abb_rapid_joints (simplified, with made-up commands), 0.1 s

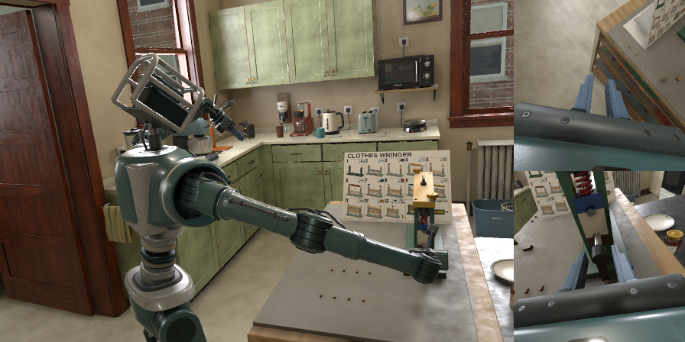R joints 64 60 -94 41 12 55 -113, 611 -483 107, 77 58 -26, 60 -80 1, 37. L joints 118 73 -92 96 -86 74 10, 531 392 386, 63 -16 -76, -25 -97 0, 20. Torso joints 493. Base. Camera -334 -1186 655, 49 84 -23, 85 -53 -10
T_ROB_R: MoveAbsJ [64.4,59.9,-93.8,41.2,11.6,54.8,-112.8], v10, fine, tool0;
T_ROB_R: g_MoveTo 37.3;
T_ROB_L: MoveAbsJ [118.1,73.5,-91.6,95.9,-86.0,74.5,9.7], v10, fine, tool0;
T_ROB_L: g_MoveTo 19.9;
Set_torso [493.0];
Set_base [0.0,0.0,0.0];

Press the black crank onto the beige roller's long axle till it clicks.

T_ROB_R: MoveAbsJ [63.1,63.0,-93.2,43.1,11.9,56.0,-113.7], v150, fine, tool0;
